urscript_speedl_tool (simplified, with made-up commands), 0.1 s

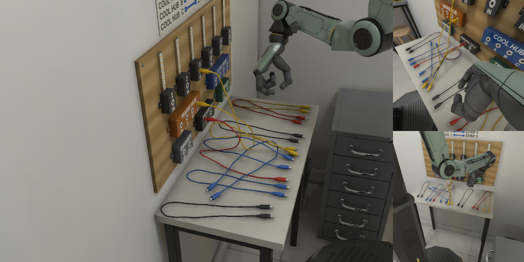R 237 634 1229, 37 86 -34, -93 34 -15, 7, tips 22 38 129, 24 75 131, 8 53 89, -14 48 80. Base. Camera 780, -3 53 85, 100 6 0

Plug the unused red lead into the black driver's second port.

speedl(in_tool([-0.091, -0.063, 0.083, -0.01, -0.16, -1.17]), a=5)
rq_move(239)
set_thumb([0.000, 0.000, 0.000])
set_index([0.000, 0.000, 0.000])
set_middle([0.000, 0.000, 0.000])
set_ring([0.000, 0.000, 0.000])
set_base([0.000, 0.000, 0.00])
